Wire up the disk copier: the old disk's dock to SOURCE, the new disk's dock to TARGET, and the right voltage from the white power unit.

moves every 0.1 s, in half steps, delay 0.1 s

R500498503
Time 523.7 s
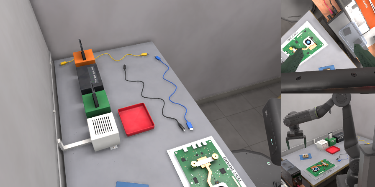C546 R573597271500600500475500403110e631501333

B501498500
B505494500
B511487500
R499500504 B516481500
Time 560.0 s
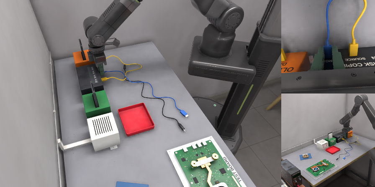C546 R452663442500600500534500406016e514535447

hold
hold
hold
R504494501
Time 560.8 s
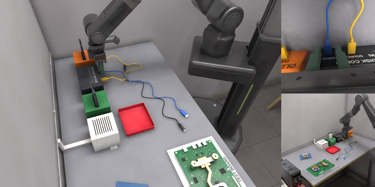C546 R454657443500600500535500406035e518531448

R557460483500476500500
R571484465500464500500
R581500452500454500500
R589504446500448500500
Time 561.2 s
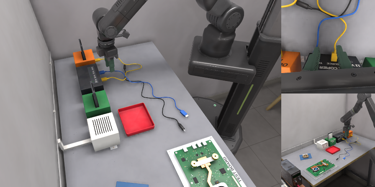C546 R469653435500600500558500418035e528523445

R590506445500446500500
R590506445500446500500
R590506445499448499500
R590506445499448499500
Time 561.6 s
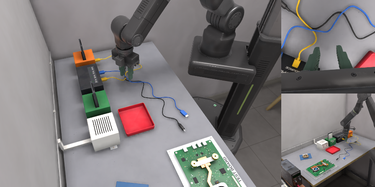C546 R489654423500600500586500448035e539519437

R590506445500446500500
R590506445500446500500
R590506445499448499500
R590506445499448499500
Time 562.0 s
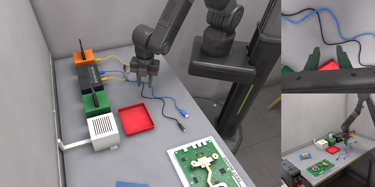C546 R508656410500600500599500487035e550516429

R590506445500446500500
R590506445500446500500
R587506445499448499500
R586506446499448499500
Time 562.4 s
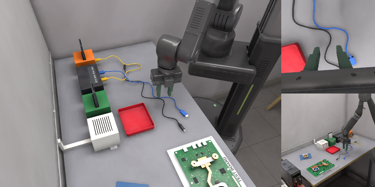C546 R528657397499600500596501528035e561516421

R578506452500454500500
R564504461500462500500
R544504473499474499500
R525502485499484499500
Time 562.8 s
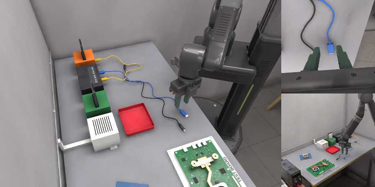C546 R542659388499600500584501554035e569516417

R511500494
hold
hold
hold
hold
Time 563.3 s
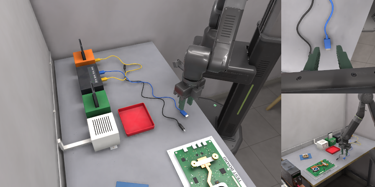C546 R544659387500600500582500558035e571516416

hold
R496500502
hold
hold
hold
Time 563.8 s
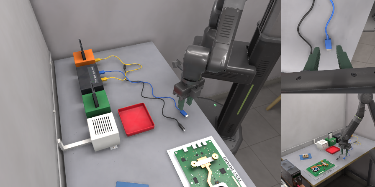C546 R543659387500600500582500557035e571517416

R501508501
R501518501500498500500
R500528500
R500534500
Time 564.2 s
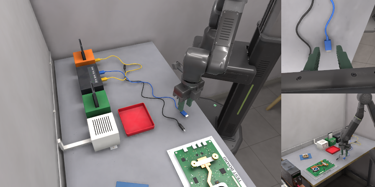C546 R544663387500600500581500558035e570519412

R501532501
R501526501
R500520503
R499516501
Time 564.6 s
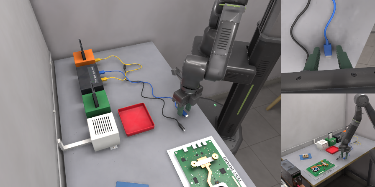C546 R544669387500600500581500558035e568523407

hold
R500502500
R501500501501500499465
hold
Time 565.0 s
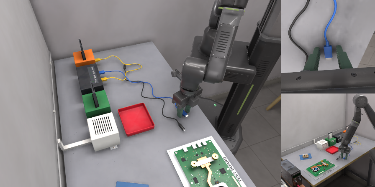C546 R544670387500600500581500558035e568524406

hold
hold
hold
hold
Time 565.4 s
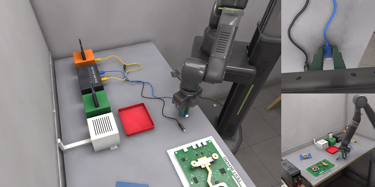C546 R544670387500600501581499558016e568524406

hold
hold
R499486501
R499470501499502501500
R496448502499510501500
